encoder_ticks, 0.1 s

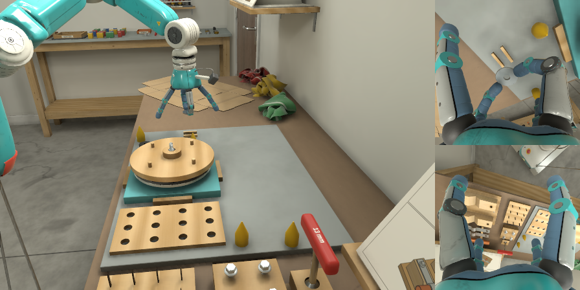R joints 116 50 -76 96 121 -97 -17, 404 -110 321, 0 0 -100, 0 100 0, 126, tips 0 -73 123, 72 0 123, 0 72 123, -72 0 123. L joints 28 118 -52 109 -70 61 -48, 298 584 89, 0 1 -100, 64 -77 0, 27, tips 0 20 111, 82 0 119, 0 -20 111, -82 0 119. Torso joints 442. Base. Camera 732 -188 425, -37 82 -45, 92 40 -2
3367,2615,1178,3136,3422,945,1850,126,0,-73,123,72,0,123,0,72,123,-72,0,123,2363,3389,1462,3283,1256,2744,1507,27,0,20,111,82,0,119,0,-20,111,-82,0,119,442,0,0,2048

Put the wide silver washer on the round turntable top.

3367,2614,1178,3136,3422,945,1850,126,0,-73,123,72,0,123,0,72,123,-72,0,123,2375,3384,1504,3321,1247,2778,1656,12,0,16,109,80,0,120,0,-15,108,-80,0,120,442,0,0,2048
